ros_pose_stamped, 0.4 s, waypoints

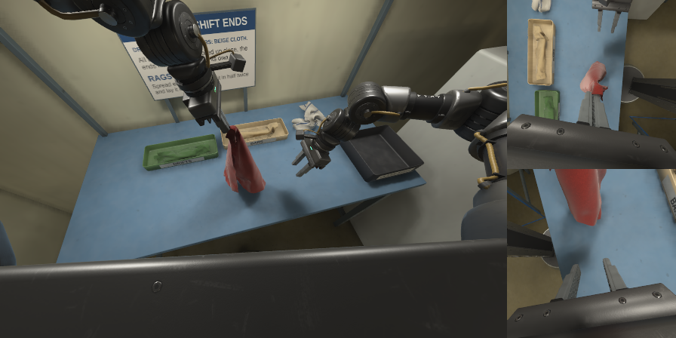R 451 -185 146, -8 40 -91, 99 11 -3, 42. L 449 53 362, 7 -26 -96, -100 -2 -7, 2. Base. Head -3 57. Camera 119 -4 671, 54 -3 -84, -5 -100 0
right_pose: {position: {x: 0.4506, y: -0.1849, z: 0.1458}, orientation: {x: -0.654, y: -0.727, z: -0.127, w: 0.167}}
right_gripper: {position: 0.0420}
left_pose: {position: {x: 0.4490, y: 0.0530, z: 0.3625}, orientation: {x: 0.706, y: -0.695, z: 0.118, w: 0.067}}
left_gripper: {position: 0.0016}
base: {forward: 0.0000, left: 0.0000, turn_left: 0.000}
head: {pan: -0.051, tilt: 1.001}

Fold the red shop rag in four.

right_pose: {position: {x: 0.4525, y: -0.1777, z: 0.1411}, orientation: {x: -0.659, y: -0.734, z: -0.100, w: 0.130}}
right_gripper: {position: 0.0390}
left_pose: {position: {x: 0.4940, y: 0.0726, z: 0.3283}, orientation: {x: 0.706, y: -0.697, z: 0.114, w: 0.054}}
left_gripper: {position: 0.0000}
